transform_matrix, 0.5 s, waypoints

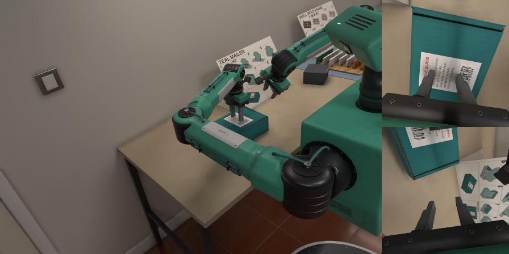R 537 -216 960, 52 -24 -82, 84 -6 54, 40. L 613 -83 877, 1 0 -100, -100 9 -1, 42. Base. Camera -179 680 1543, 71 -46 -53, -62 -77 -17
right matrix: 0.182 0.837 0.516 0.537 0.969 -0.065 -0.237 -0.216 -0.165 0.544 -0.823 0.960; gripper: 0.040
left matrix: -0.086 -0.996 0.013 0.613 -0.996 0.086 0.001 -0.083 -0.002 -0.013 -1.000 0.877; gripper: 0.042
base: 0.000 0.000 0.000

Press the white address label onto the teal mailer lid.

right matrix: 0.183 0.837 0.516 0.538 0.969 -0.066 -0.236 -0.216 -0.164 0.544 -0.823 0.960
left matrix: -0.086 -0.996 0.013 0.614 -0.996 0.086 0.002 -0.083 -0.003 -0.013 -1.000 0.873
